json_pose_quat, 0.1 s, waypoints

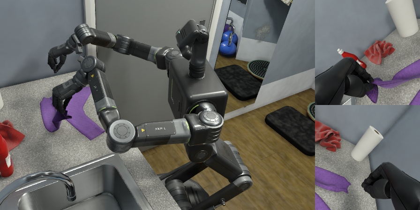R 584 -298 1069, 17 -1 -99, 98 -7 17, 0, tips 13 48 123, 22 51 126, 4 51 126, -12 51 122, -28 52 110. L 564 -26 1069, 16 4 -99, -96 -21 -17, 0, tips 15 -36 125, 22 -50 126, 3 -48 126, -12 -47 122, -28 -48 110. Base. Camera 483 992 1920, -23 -74 -64, -97 23 9
{"right": {"position": [0.584, -0.298, 1.069], "rotation": [0.061, 0.728, 0.681, 0.057], "gripper": 0.000, "thumb": [0.013, 0.048, 0.123], "index": [0.022, 0.051, 0.126], "middle": [0.004, 0.051, 0.126], "ring": [-0.012, 0.051, 0.122], "little": [-0.028, 0.052, 0.110]}, "left": {"position": [0.564, -0.026, 1.069], "rotation": [0.067, -0.776, 0.625, -0.052], "gripper": 0.000, "thumb": [0.015, -0.036, 0.125], "index": [0.022, -0.050, 0.126], "middle": [0.003, -0.048, 0.126], "ring": [-0.012, -0.047, 0.122], "little": [-0.028, -0.048, 0.110]}, "base": [0.000, 0.000, 0.000]}

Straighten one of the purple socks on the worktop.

{"right": {"position": [0.582, -0.302, 1.079], "rotation": [0.059, 0.723, 0.685, 0.059], "thumb": [0.014, 0.048, 0.121], "index": [0.022, 0.048, 0.125]}, "left": {"position": [0.558, -0.031, 1.079], "rotation": [0.066, -0.776, 0.625, -0.053], "thumb": [0.022, -0.084, 0.096], "index": [0.017, -0.023, 0.111], "middle": [0.006, -0.034, 0.118], "ring": [-0.012, -0.048, 0.122]}}
